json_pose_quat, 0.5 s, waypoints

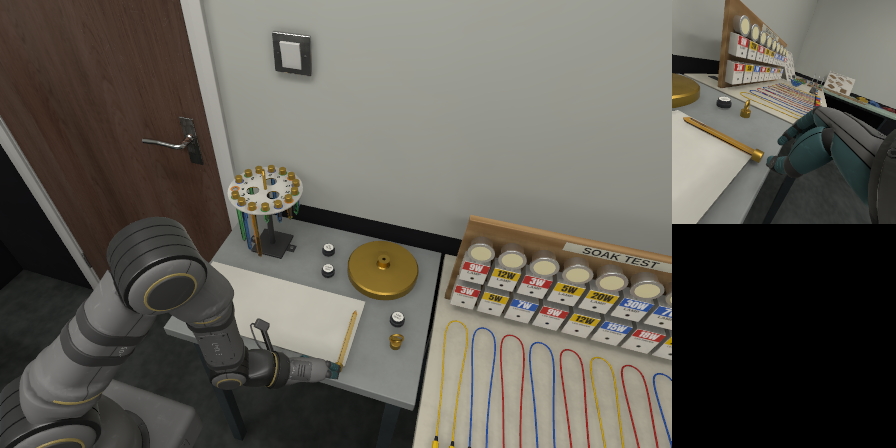R 349 -275 55, 50 -22 -84, 1 -96 26, 11, tips 13 23 104, 13 56 106, 5 37 62. Base. Camera -36 -402 847, 69 21 -69, 30 -95 1
{"arm": {"position": [0.349, -0.275, 0.055], "rotation": [0.126, 0.957, 0.039, 0.257], "gripper": 0.011, "thumb": [0.013, 0.023, 0.104], "index": [0.013, 0.056, 0.106], "middle": [0.005, 0.037, 0.062]}, "base": [0.000, 0.000, 0.000]}

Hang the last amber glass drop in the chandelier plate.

{"arm": {"position": [0.374, -0.289, 0.014], "rotation": [0.119, 0.931, 0.052, 0.341], "middle": [0.005, 0.036, 0.061]}}
